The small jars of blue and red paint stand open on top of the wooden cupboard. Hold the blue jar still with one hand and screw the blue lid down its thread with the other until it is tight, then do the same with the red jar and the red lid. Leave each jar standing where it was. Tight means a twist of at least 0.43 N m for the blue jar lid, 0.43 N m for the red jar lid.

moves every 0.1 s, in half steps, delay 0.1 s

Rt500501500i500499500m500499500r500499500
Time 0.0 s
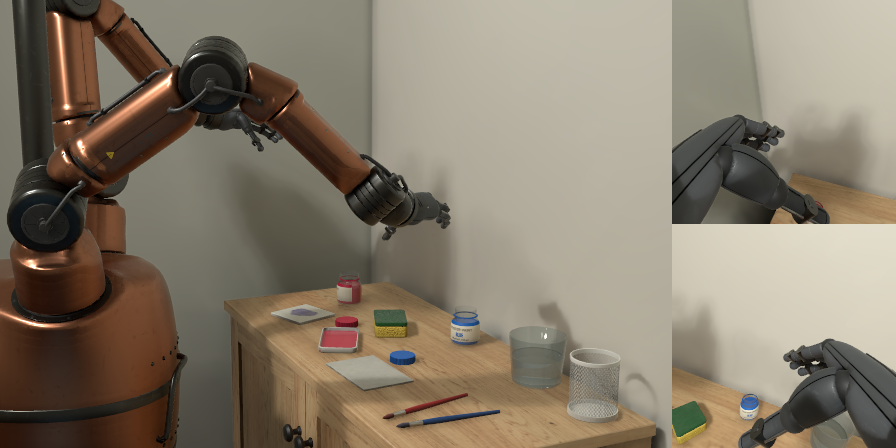C512 R532589661491566575589471536081t513490603i518589604m503590605r489590602e456521602 L466563764574564483462520410081t513510603i518411604m503411605r489410602e375491714

R498512507494500500500t500505501i500495501m500495500r500495500
R498530518486502499500t500504501i500493501
R497548530477504499500t500508501i500493501m500495500r500495500
R496560538470504500500m500495500r500495500
R496566541466506498500i500498500m500495500r500495500
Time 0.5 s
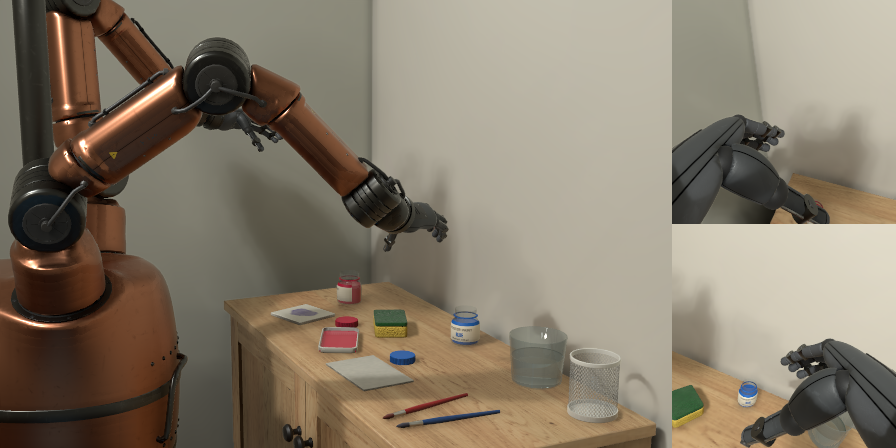C512 R531599667493577564589477538072t513498605i518581606m503583605r490583602e457522608 L466563764574565483462520410081t513510603i518411604m503411605r489410602e375491714

R495570542466506498500t500510501i500494500m500497500r500497500
R495570542466504498500t500501500i500500499m500499500
R496570544466504498500t500498500i500501500m500499500
R496570544466506498500
R495570542466506498500i500501500
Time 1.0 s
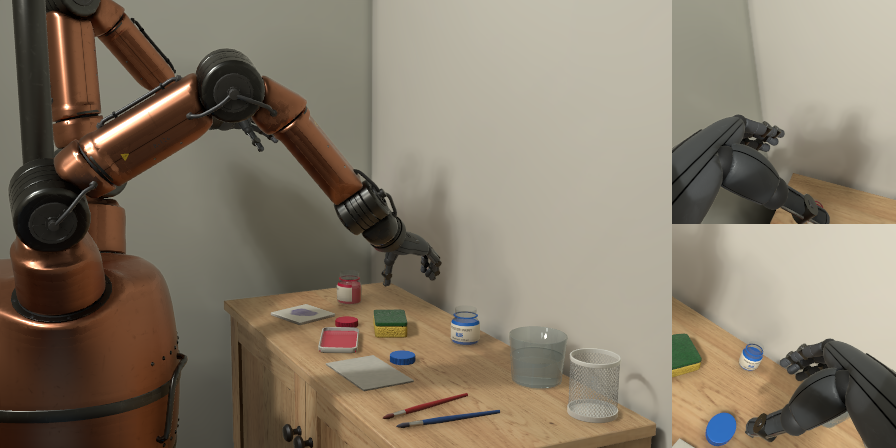C512 R530620678497594534591489540068t513499605i518580605m503580605r490580602e460527623 L466563764574565483462520410081t513510603i518411604m503411605r489410602e375491714

R496566541466506498500
R495564539466504498500
R495560534469504498500
R497558530475504499500
R499550523480504499500
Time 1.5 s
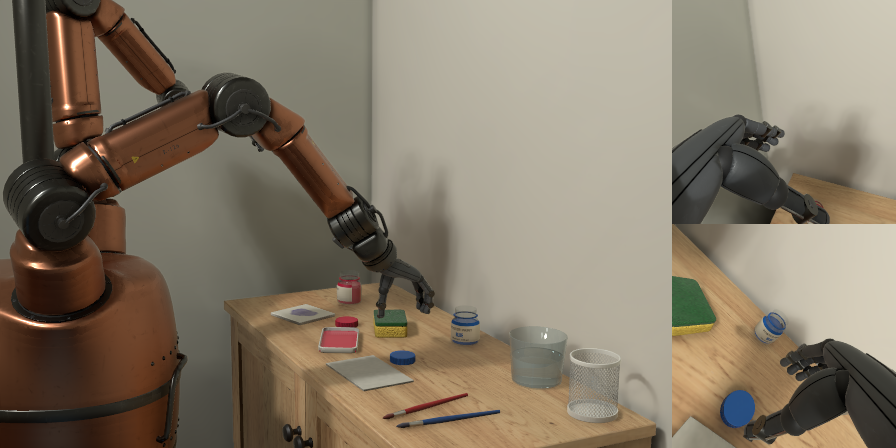C512 R529637686499600507592498538068t513499605i518580605m503580605r490580602e459537644 L466563764574565483462520410081t513510603i518411604m503411605r489410602e375491714

R499542517483502499500
R499528511489502499500
hold
R500500500499500499500
hold
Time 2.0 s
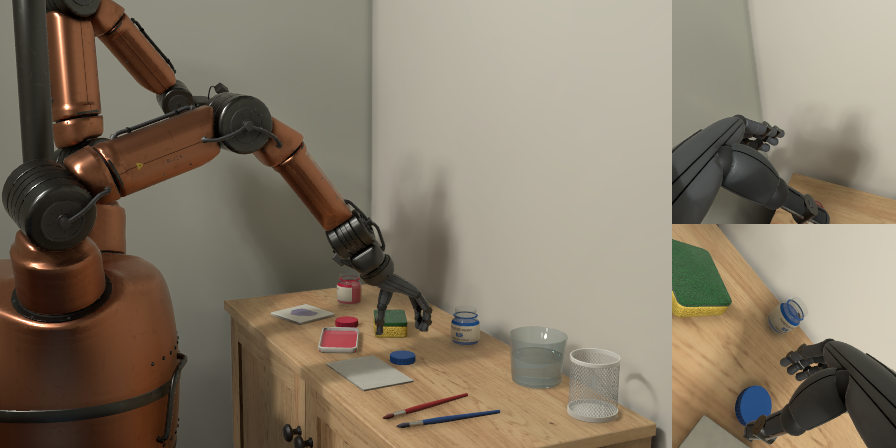C512 R529642688500600500593500537068t513499605i518580605m503580605r490580602e458542649 L466563764574565483462520410081t513510603i518411604m503411605r489410602e375491714

R500500500
Rt500499500i500498500m500499500r500499500
R502512493t500503500i500497500m500497500r500497500
R504532483
R504546483
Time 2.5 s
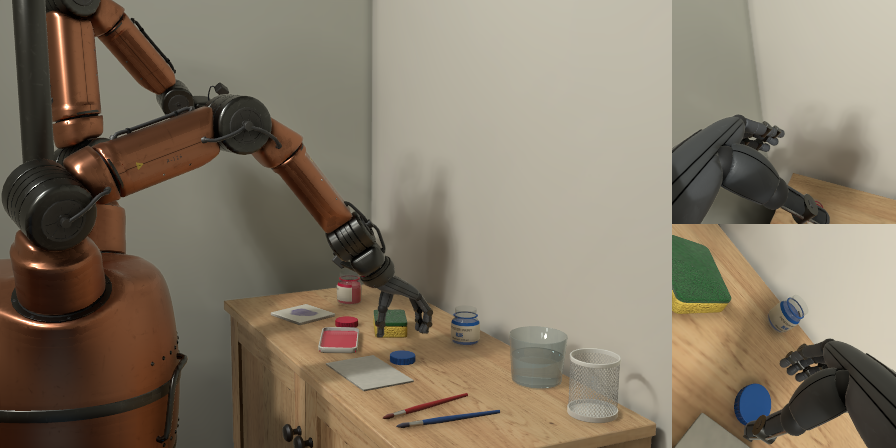C512 R529646686500600500593500537064t513501605i518577605m503578605r490578602e459545651 L466563764574564483462520410081t513510603i518411604m503411605r489410602e375491714

R502548490t500502500i500497500m500498500
R502540496t500510501i500492501m500496500
R501530499t500503500i500498500m500499500
R499518499t500498499i500503500m500501500
Rt500495499
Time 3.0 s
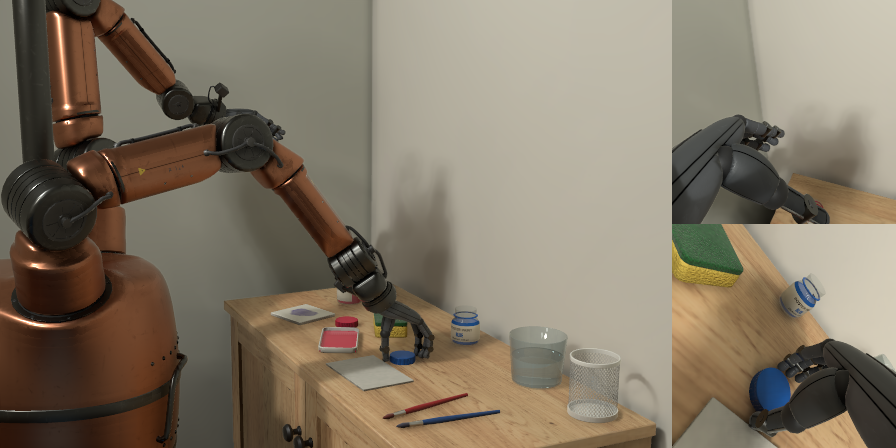C512 R530655685500600500593500537056t513506605i518574606m503575605r490578602e458553655 L466563764574565483462520410081t513510603i518411604m503411605r489410602e375491714

R500500500i500503500
hold
Rt500501500m500499500r500499500 Lt500499500i500501500m500501500r500501500
Rt500505500i500496500m500495500r500495500 Lt500496501i500502501r500502500
Lt500488503i500506502m500504501
Rt500504500i500496500m500495500r500495500 Lt500500501i500501500m500501500
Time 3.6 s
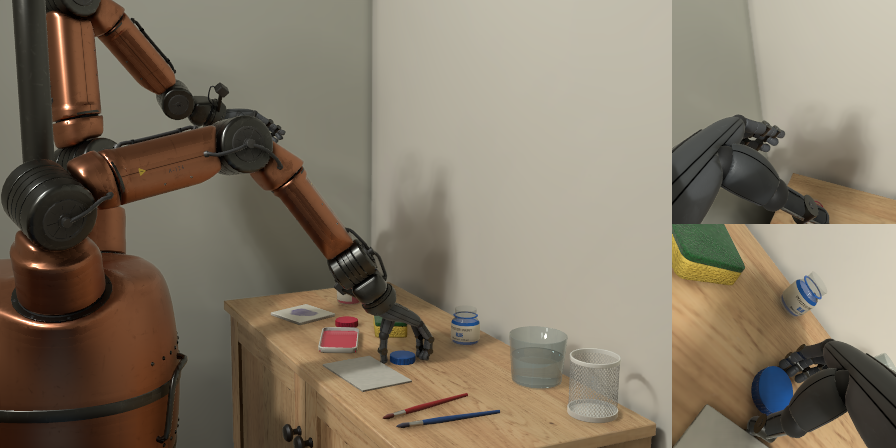C512 R530655685500600500593500537055t513506605i518574606m503573605r490574602e458553655 L466563764574565483462520410081t513506604i518413605m503412605r489412602e375491714

Rt500504500i500496500m500495500r500495500 Li500499500
Rt500504500i500496500m500495500r500495500
Rt500504500i500496500m500495500r500495500
Rt500504500i500495500m500495500r500495500
Rt500504500i500495500m500495500r500495500
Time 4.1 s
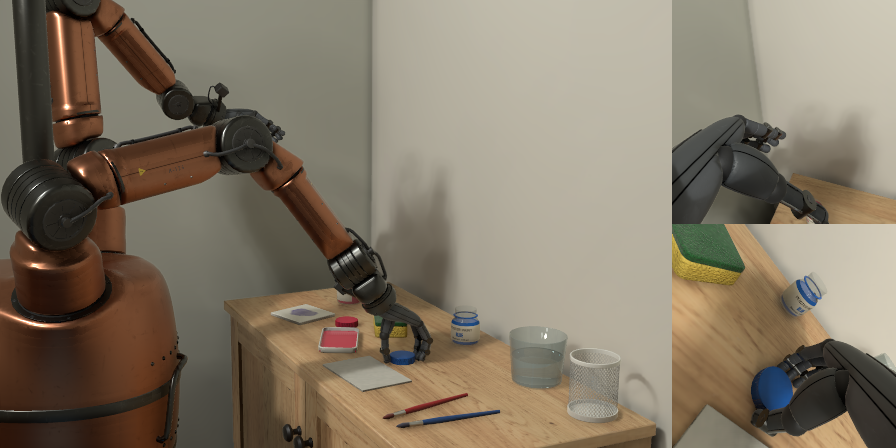C512 R530655685500600500593500537045t513510605i518569606m504567605r490567602e458553655 L466563764574565483462520410081t513509604i518414605m503412605r489412602e375491714

Rt500499500i500495500m500499500r500495500
Rt500501500i500499500r500495500
Rt500511499i500496499m500497499
Rt501521497i500491499m500494499
Rt502524495i500488498m500493498
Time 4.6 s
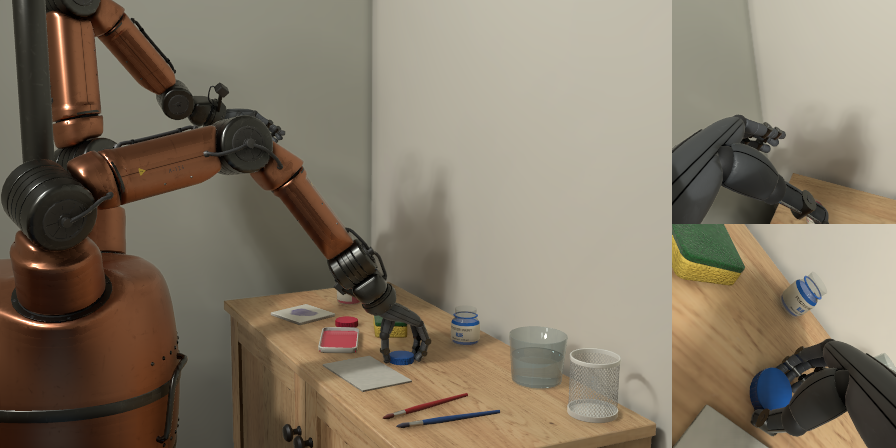C512 R530655685500600500593500537041t513512605i518566605m503565605r490560602e458553655 L466563764574565483462520410081t513508604i518413605m503412605r489412602e375491714

hold
R500486500t502523495i499485497m500490498r500498500
R499464499i499484497
R496438496500496500500
R491420492500490500500
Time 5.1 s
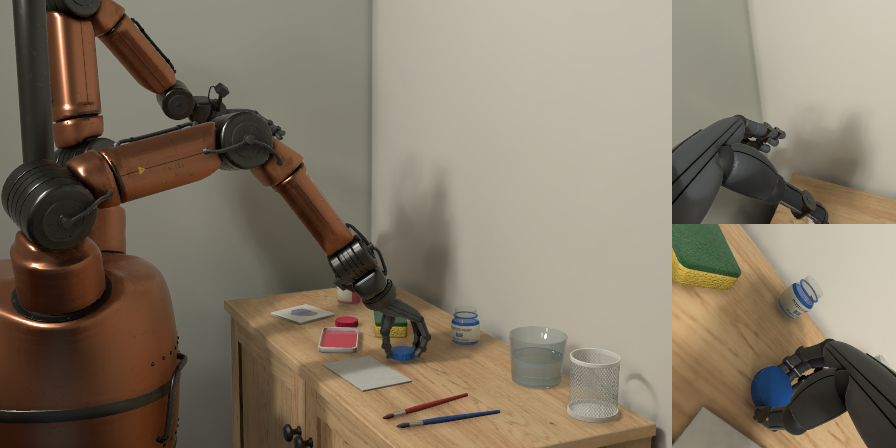C512 R529648684500600500592500538039t513513605i518566605m503564606r490558602e458546652 L466563764574565483462520410081t513508604i518413605m503412605r489412602e375491714

R488410487500484500500 L513506496
R484406485500480500500e513428392 L535518491497498497500
R485402484500478500500e514440375 L559532485496498496500
R485400484500478500500 L578542479495498497500
R480402480500478500500 L588548478493498495500
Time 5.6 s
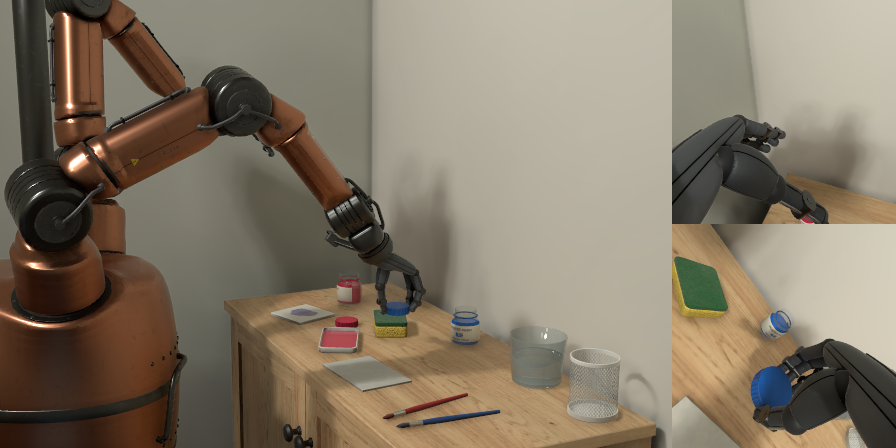C512 R526626681500600500585500552039t513513605i518566605m503564606r490558602e461529626 L475568762576562482462519409081t513508604i518413605m503412605r489412602e384492723

R473406476500476500500 L591554475492496494500
R461422468499476501500 L592554474493496493500
R449444455500476503500 L592554471493496493500
R441466448501476501500 L590556468493496493500
R442486450500480500500 L587556465492498494500
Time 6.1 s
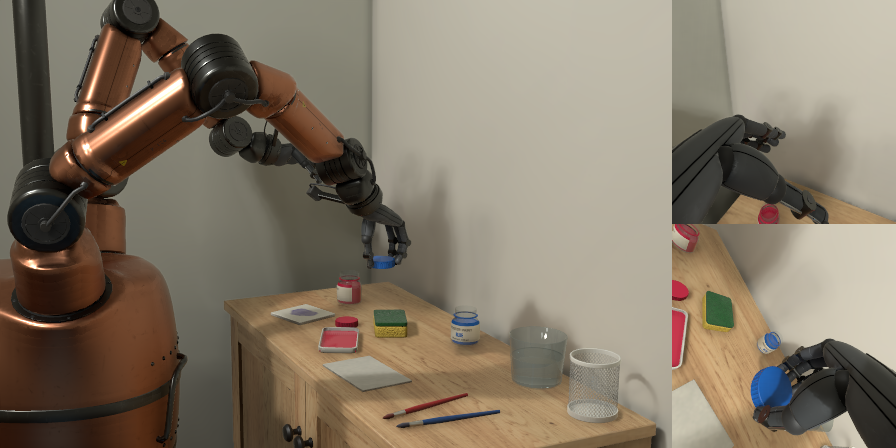C512 R514605671500600500570500571039t513513605i518566605m503564606r490558602e455519602 L503584753580556479467514407081t513508604i518413605m503412605r489412602e406506744

R449498457500484500500 L584558462491498492500
R457502464500488500500 L582560459492498491500
R472502474499482501500 L578562455493498493500
R488500489499470501500 L574564450495498494500
R499502496500456503500 L568568444493498495500
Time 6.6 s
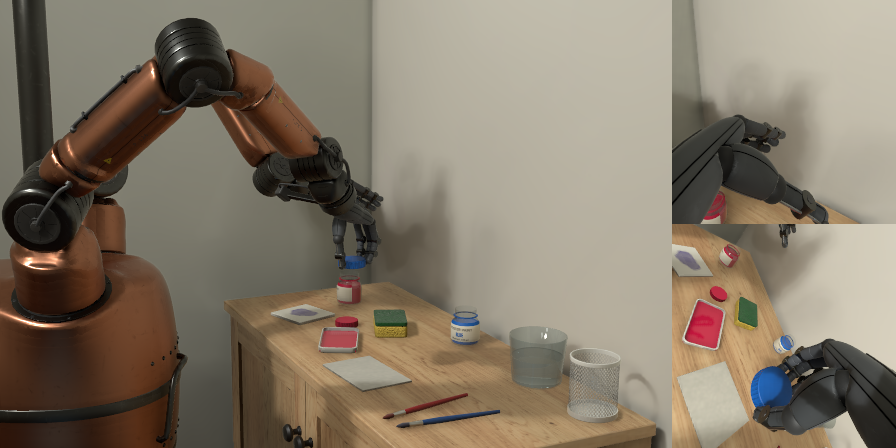C512 R505604663501600500559500581039t513513605i518566605m503564606r490558602e452520588 L523598743584549477469509405081t513508604i518413605m503412605r489412602e430526750

R501502499500440503500 L560570438493498495500
R500500497500426500500t500523494 L552572435493496493500
R499498499501414499500 L549572435493496493500
R500498500501406499500 L546574437492498494500
R499500501500404500500e544584544 L547574442492498494500
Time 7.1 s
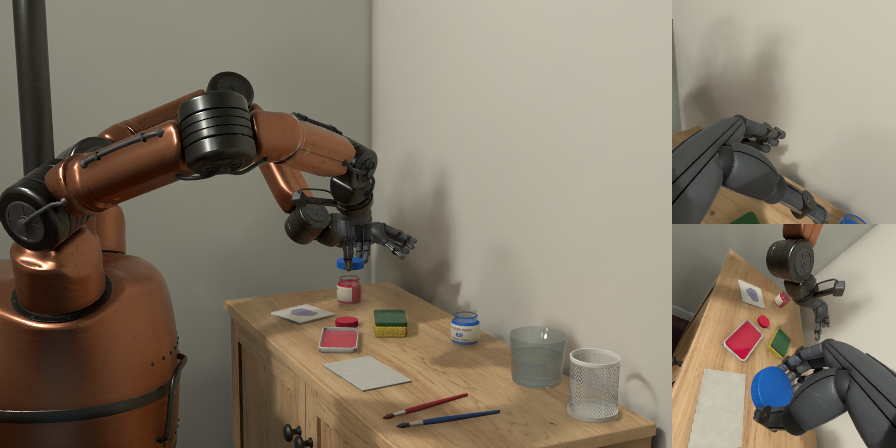C512 R505604663500600500498500600039t512513604i518566605m503564606r490558602e463547580 L538618726587543477472505404081t513509604i518413605m503412605r489412602e449549744

R499500501499406499500 L544570450493498493500
R497500500499406499500 L540560461495500494500
R497500500499406499500 L533550471496500496500
R497500500499406499500 L527542482
R497500500499412499500t503523495i499485497m501490497 L516526488499500499500
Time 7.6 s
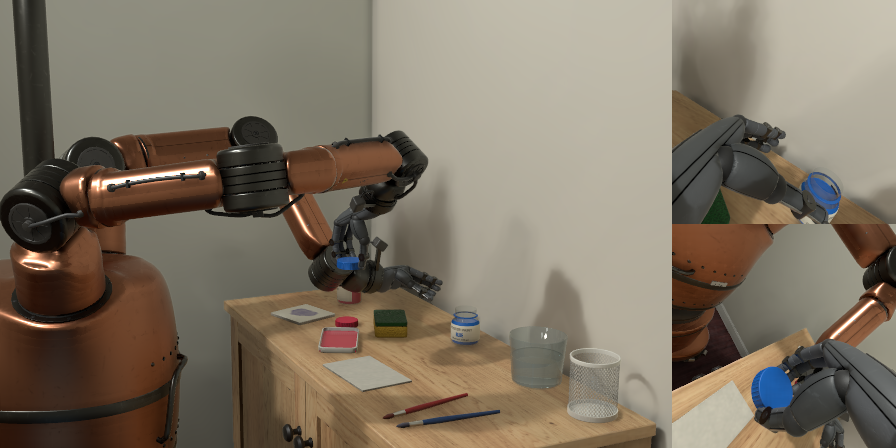C512 R505604663500600501422499563039t512513604i518566605m503564606r490558602e471558602 L549635715589538476473501404081t513509604i518413605m503412605r489412602e458567734

R497500500497424500500 L507510496
R497500500497438500500
R500498500499450499500e495488558
R500498500499468499500 L499498499
hold
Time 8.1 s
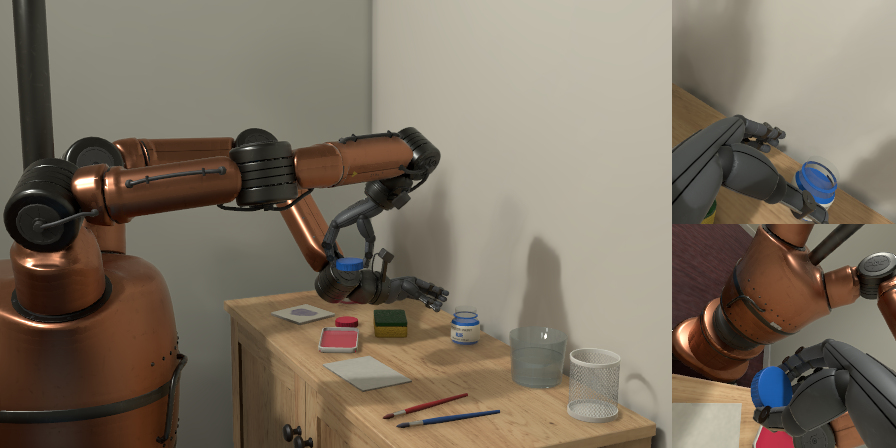C512 R505604663500600500400500508039t513513604i517566605m503564605r490558602e472557620 L551637714589538475473500404081t513509604i518413605m503412605r489412602e458569733

R499500499500498500500
hold
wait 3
L500498500
hold
hold
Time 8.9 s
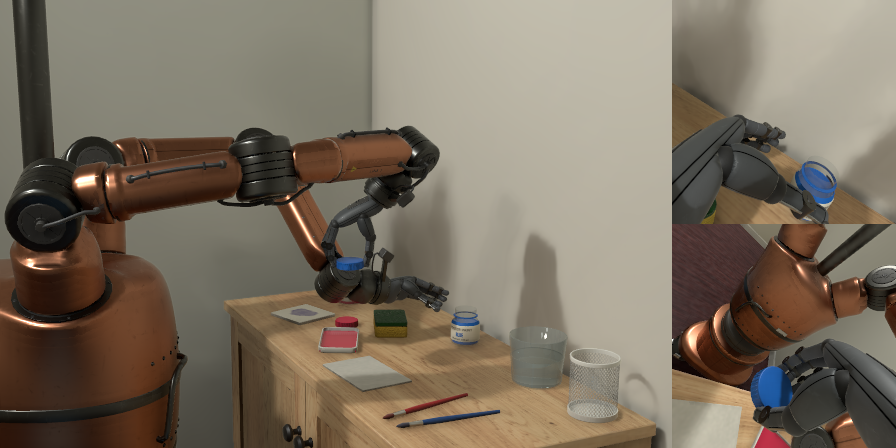C512 R505604663500600500400500505039t513513604i517566605m503564605r490558602e472557620 L551637714589538475473500404081t513509604i518413605m503412605r489412602e458569733

L501500499t500499500i500501500m500501500r500501500
L513510496t500497501r500503500
L527522492t500489502i500505501m500503500
L538532488t500497501i500499500m500501500
L539536487t500490502i500502500m500504500
L533534489t500501500i500495499m500502500
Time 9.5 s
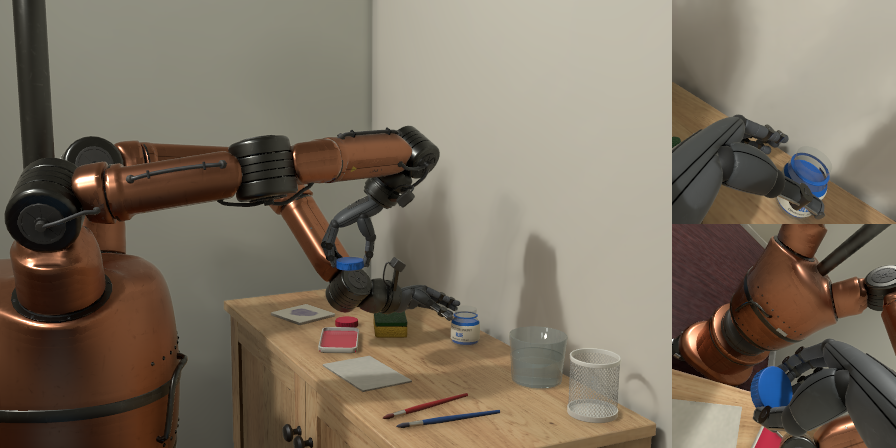C512 R505604663500600500400500506039t513513604i517566605m503564605r490558602e472557620 L558643712589538475473500404073t513502605i518418607m503415605r490415602e461577727

L527528492t500492501i500502500m500504500
Rt500523495 L520522495t500507499i500497499m500499500
L514516495i500498499
L506508497t500508498
hold
